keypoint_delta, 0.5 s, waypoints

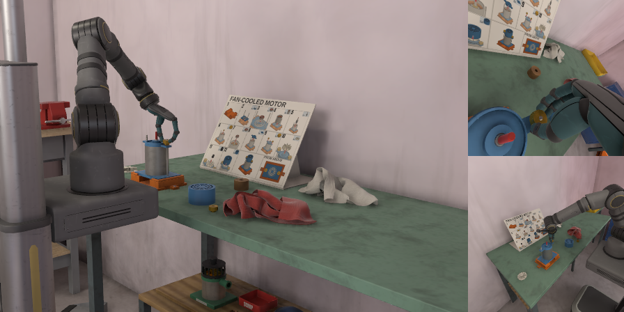R -211 305 1775, -1 100 1, 95 1 -30, 17, tips 12 23 105, 21 53 105, 5 53 105. Base. Camera 463, 0 20 98, 100 -1 0

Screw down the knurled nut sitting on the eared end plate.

R498499501525501504480501491t502513496i498493498m500495498 B500500500
